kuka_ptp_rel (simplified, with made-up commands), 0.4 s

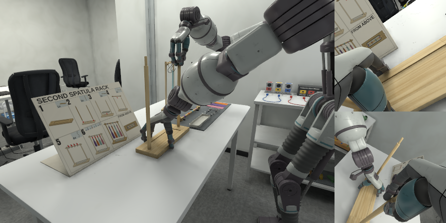R joints 77 23 -62 103 69 -74 4, 631 130 365, -1 0 -100, 39 92 0, 6, tips 22 48 153, 33 71 154, 9 76 155. L joints 76 58 -102 93 36 -29 56, 682 329 19, 1 -1 -100, -97 22 -1, 107, tips 21 5 154, 30 -124 156, 6 -121 154. Torso joints 549. Base. Camera 420 1089 420, 27 -91 -30, -96 -28 -1

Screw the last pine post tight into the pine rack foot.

R: PTP_REL {A1 -0.63, A2 -3.72, A3 -2.58, A4 6.64, A5 -25.45, A6 -16.78, A7 45.03}
R: GRIP(0.0)
R: SET_thumb({thumb_x 1.0, thumb_y 6.1, thumb_z -2.8})
R: SET_index({index_x 0.0, index_y -4.4, index_z -1.0})
R: SET_middle({middle_x 0.3, middle_y -5.3, middle_z -2.6})
L: GRIP(92.0)
